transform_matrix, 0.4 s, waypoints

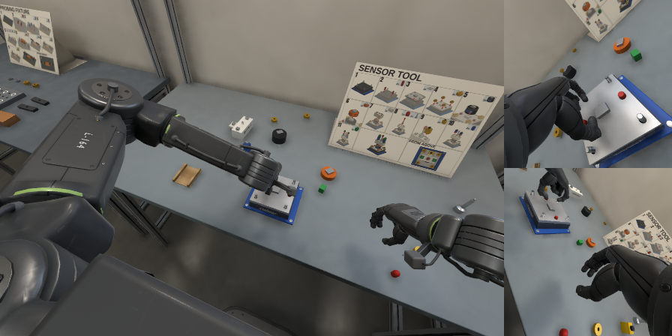R 410 -174 132, 0 0 -100, 87 49 0, 25, tips 13 21 104, 20 58 106, 5 58 105, -9 34 55, -18 32 50. L 485 106 72, 1 0 -100, -100 -1 -1, 18, tips 14 -18 91, 16 -61 92, 5 -36 56, -9 -35 49, -18 -33 44. Base. Head 22 50. Camera 125 27 591, 59 24 -77, 37 -93 0
right matrix: -0.489 0.873 -0.003 0.410 0.873 0.489 0.000 -0.174 0.002 -0.003 -1.000 0.132; gripper: 0.025; thumb: 0.013 0.021 0.104; index: 0.020 0.058 0.106; middle: 0.005 0.058 0.105; ring: -0.009 0.034 0.055; little: -0.018 0.032 0.050
left matrix: 0.013 -1.000 0.011 0.485 -1.000 -0.013 0.003 0.106 -0.002 -0.011 -1.000 0.072; gripper: 0.018; thumb: 0.014 -0.018 0.091; index: 0.016 -0.061 0.092; middle: 0.005 -0.036 0.056; ring: -0.009 -0.035 0.049; little: -0.018 -0.033 0.044
base: 0.000 0.000 0.000
head: 0.378 0.879

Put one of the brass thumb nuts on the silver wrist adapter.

right matrix: -0.489 0.872 -0.002 0.409 0.872 0.489 0.000 -0.173 0.001 -0.002 -1.000 0.133; thumb: 0.013 0.020 0.104
left matrix: -0.401 -0.916 0.001 0.492 -0.916 0.401 -0.001 0.258 0.000 -0.001 -1.000 0.133; gripper: 0.020; thumb: 0.014 -0.016 0.091; index: 0.015 -0.062 0.091; middle: 0.005 -0.036 0.062; ring: -0.009 -0.034 0.055; little: -0.017 -0.032 0.049
